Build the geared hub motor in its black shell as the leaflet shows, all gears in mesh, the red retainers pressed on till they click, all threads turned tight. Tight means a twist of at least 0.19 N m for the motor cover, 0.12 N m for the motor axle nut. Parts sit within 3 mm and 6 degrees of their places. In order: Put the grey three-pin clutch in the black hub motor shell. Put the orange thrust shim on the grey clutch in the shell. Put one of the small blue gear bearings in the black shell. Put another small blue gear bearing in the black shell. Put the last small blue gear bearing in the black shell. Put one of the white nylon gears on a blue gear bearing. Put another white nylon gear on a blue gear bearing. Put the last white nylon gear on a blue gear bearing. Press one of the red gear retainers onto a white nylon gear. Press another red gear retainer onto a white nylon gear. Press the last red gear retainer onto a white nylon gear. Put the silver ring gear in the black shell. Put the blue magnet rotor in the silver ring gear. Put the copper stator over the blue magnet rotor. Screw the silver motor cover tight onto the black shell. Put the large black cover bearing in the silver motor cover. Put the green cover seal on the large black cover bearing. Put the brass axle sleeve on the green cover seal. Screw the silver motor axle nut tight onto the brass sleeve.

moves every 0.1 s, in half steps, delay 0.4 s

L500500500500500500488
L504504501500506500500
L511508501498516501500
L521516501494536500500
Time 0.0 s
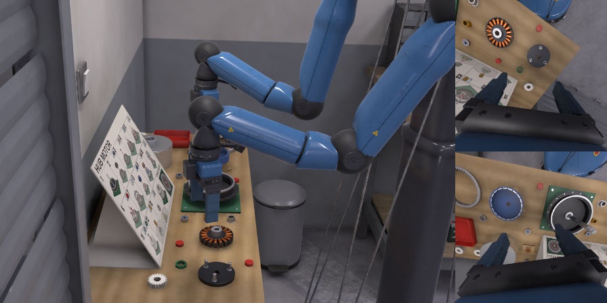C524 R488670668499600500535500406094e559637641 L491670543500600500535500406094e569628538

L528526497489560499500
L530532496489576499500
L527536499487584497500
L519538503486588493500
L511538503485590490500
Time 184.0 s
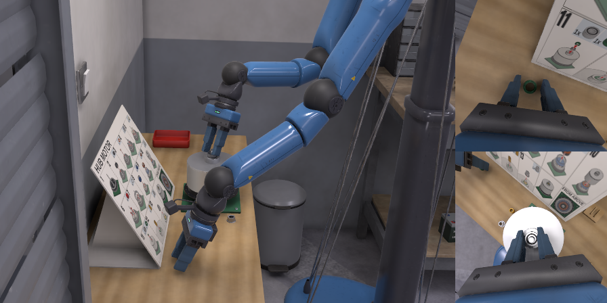C524 R492675633473591467423500563027e575623696 L476710549458591492481500598042e561615585

hold
hold
hold
L497500499
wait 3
R500502500500500500510 L500502500500500500460
R500502500500500500507 L500500500500500500460
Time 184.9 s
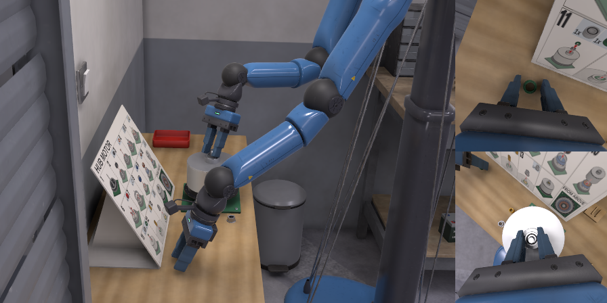C524 R492676633473591467423500563027e575623696 L476710549458591492481500598042e560615584

L500500500500500500460
hold
L500500500500500500465
hold
R502500503 L501492502
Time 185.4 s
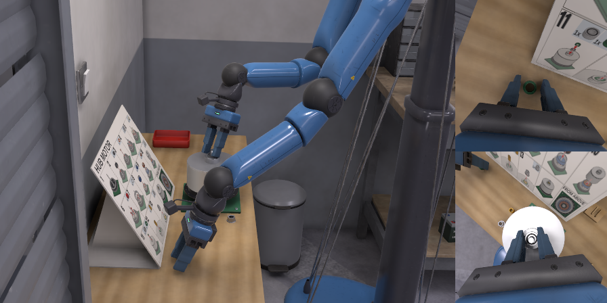C524 R492676633473591467423500563027e575623696 L475710549458591492481500598041e560615584

R503494505 L501478502500502500500
R507486514 L502460513499508498500
R510480529 L503442537498516497500
R513480547 L505434564499524496500
R516484562 L506432590501534494500
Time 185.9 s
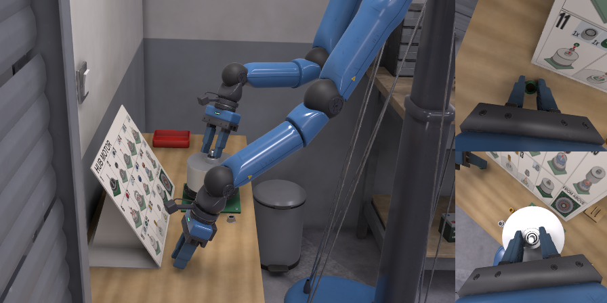C524 R493675633473591467423500563034e575623697 L476709549459591492481500598026e561615585

R516488572 L511436607501542494500
R515492577 L512440613501548494500
R516496579 L515442613502552496500
R519498580 L520444613503554498500
R520498578 L527446613503552501500
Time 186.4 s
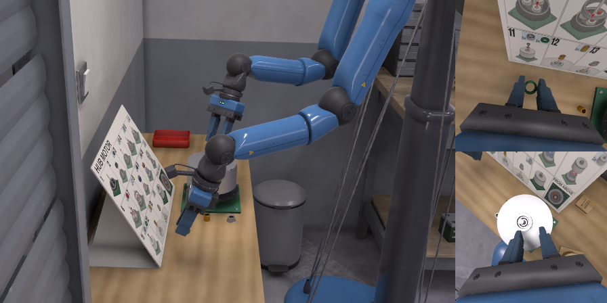C524 R496671645473590467423500563034e581626702 L477693565461592500504501600027e571622593

R522498577 L534446613504552502500
R521498573 L537452613505548504500
R518498565 L536458616505544504500
R516498555 L531466615505534504500
R513498544 L522474613504524502500
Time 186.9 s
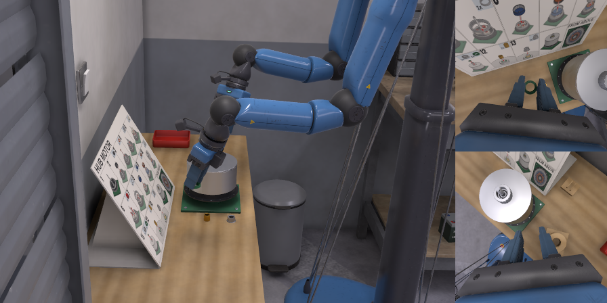C524 R501670667473590467423500563034e591628711 L483677596467593518550501587026e580626601

R509498530 L513484600503514501500
R505500518 L509494579503506501500
R502500511 L505502553
L503510525
L500510507
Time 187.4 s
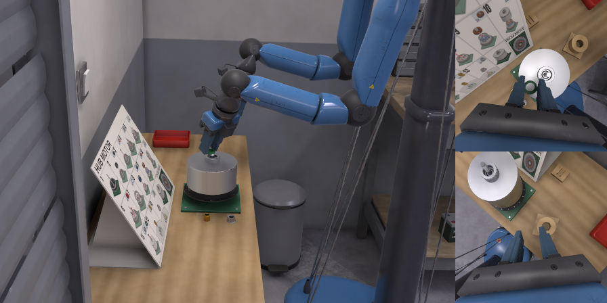C524 R506669683473590467423500563034e599629714 L491667627472591530575501567026e587628607

L501506502
hold
hold
hold
hold
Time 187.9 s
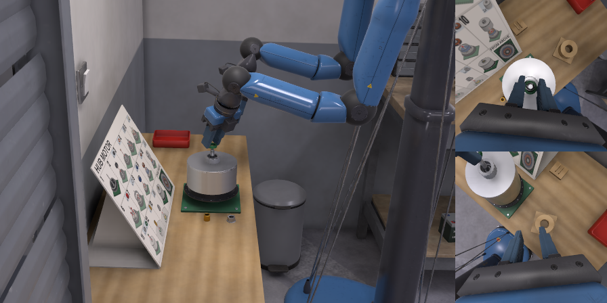C524 R506669685473591467423500563034e600629715 L492668636472591532575500566026e587628609

hold
R498500501
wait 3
L500504500
L501506502
L501508502
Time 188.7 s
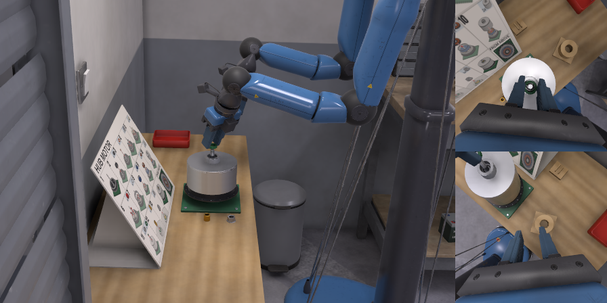C524 R506669685473591467423500563034e600629715 L492669636472591532575500566026e587628609

L500510500
L500512500
L502512499
L502514499
L500516500
L500514500
